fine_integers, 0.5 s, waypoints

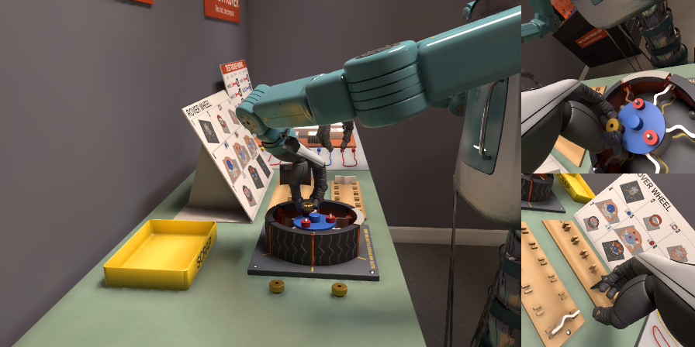R 381 -375 108, 0 0 -100, 94 34 0, 24, tips 15 27 124, 24 66 125, 6 66 125. L 450 25 77, 1 2 -100, 68 73 2, 16, tips 14 -31 124, 24 -62 125, 7 -63 125. Base. Camera 421 888 387, 13 -95 -27, -99 -13 -2
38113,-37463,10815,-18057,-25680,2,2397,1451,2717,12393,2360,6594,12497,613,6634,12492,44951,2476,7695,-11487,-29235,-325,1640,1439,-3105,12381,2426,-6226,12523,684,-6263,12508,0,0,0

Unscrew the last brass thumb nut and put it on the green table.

38103,-37436,10836,-18062,-25682,27,2404,1460,2703,12396,2360,6616,12503,608,6619,12475,44940,2526,7755,2809,-31265,-143,129,1676,-4961,11736,2219,-5158,12152,598,-5290,12123,8,2,1
